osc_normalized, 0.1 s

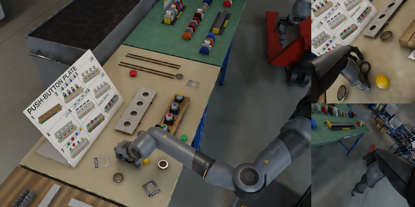R 441 -430 153, 0 0 -100, 58 -82 0, 96, tips 17 -13 122, 29 106 123, 6 107 125, -18 107 121. L 556 595 0, 0 0 -100, -100 0 0, 30, tips 17 -14 108, 27 -78 109, 6 -44 75, -13 -40 66. Base. Camera 20 1018 991, 48 -52 -71, -74 -67 0

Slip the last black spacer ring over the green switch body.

[0.000, 0.000, 0.000, 0.000, 0.000, 0.000, -1.00, 0.000, 0.000, 0.000, 0.000, 0.000, 0.000, 0.000, 0.000, 0.000, 0.000, 0.000, 0.000, -0.003, 0.004, -0.003, 0.000, 0.000, 0.000, 0.37, 0.000, 0.000, 0.000, 0.000, 0.000, 0.000, 0.000, 0.000, 0.000, 0.000, 0.000, 0.000, 0.000, 0.000, 0.000]
